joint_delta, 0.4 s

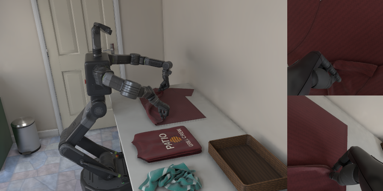R joints 97 67 -123 128 -147 63 -87, 406 -287 822, -4 0 -100, 98 -20 -3, 0, tips 15 39 125, 16 53 126, 6 44 63, -10 41 57, -22 41 51. L joints 82 27 -87 67 90 -93 40, 484 161 847, -77 0 -64, -64 -1 77, 0, tips 9 -51 121, 19 -37 119, 7 -46 63, -10 -43 57, -22 -41 52. Torso joints 272. Base. Camera 22 -1891 1667, 15 91 -38, 98 -18 -7

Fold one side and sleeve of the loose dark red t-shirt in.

R506504501499513499490500t504534483i507466482m500500500r500501499l500500500 L502498501496501498498500t504506504i501489504m500501502r500500501l501501501 B500500500
